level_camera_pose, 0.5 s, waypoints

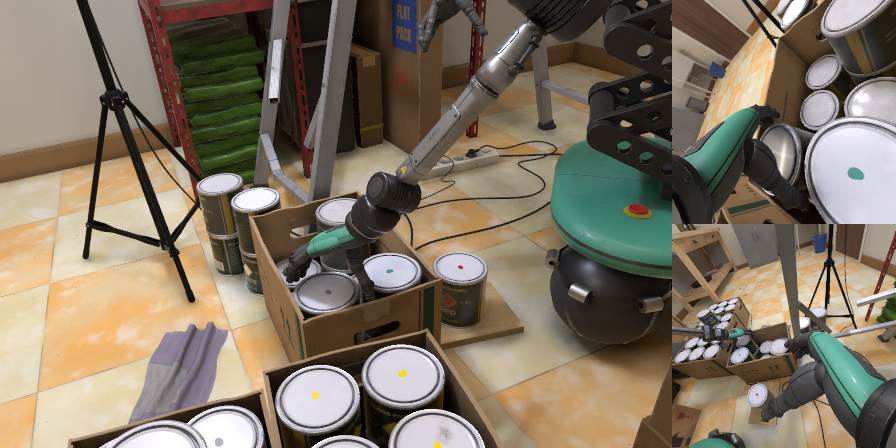R 226 249 1137, 4 65 -76, -100 8 2, 96, tips 15 -12 123, 21 106 124, 4 106 125, -13 107 122, -28 104 102. L -47 555 712, -11 98 -17, 85 1 -53, 96, tips 15 24 116, 21 -118 117, 4 -119 118, -12 -119 115, -28 -115 94. Camera 791, -4 52 86, 100 8 0
R557562534504565424400508502096t500500500i500500500m500500500r500500500l500500500 L488639428489598483585501447096t500500500i500500500m500500500r500500500l500500500

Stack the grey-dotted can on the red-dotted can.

L488642428489598483585501448096i500501501m500502501r500501501l500501501
